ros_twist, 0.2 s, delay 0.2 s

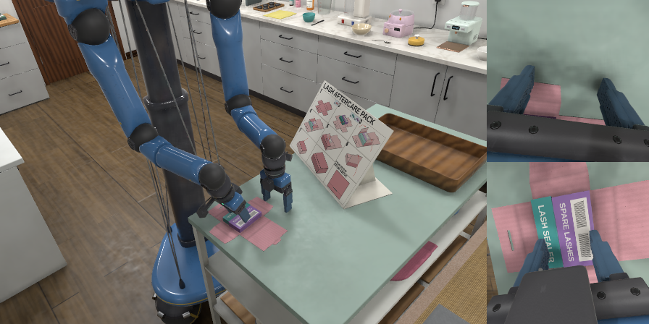R 463 38 43, -17 35 -92, 94 35 -4, 57. L 456 184 18, 4 1 -100, 94 33 4, 84. Base. Camera 1329 -286 897, -75 31 -58, 43 90 -8

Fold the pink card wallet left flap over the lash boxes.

right_twist: {linear: {x: -0.002, y: -0.004, z: -0.040}, angular: {x: -0.01, y: -0.05, z: -0.01}}
right_gripper: {position: 0.057}
left_twist: {linear: {x: -0.003, y: 0.002, z: -0.004}, angular: {x: 0.00, y: 0.00, z: 0.00}}
left_gripper: {position: 0.084}
cmd_vel: {linear: {x: 0.000, y: 0.000}, angular: {z: 0.00}}
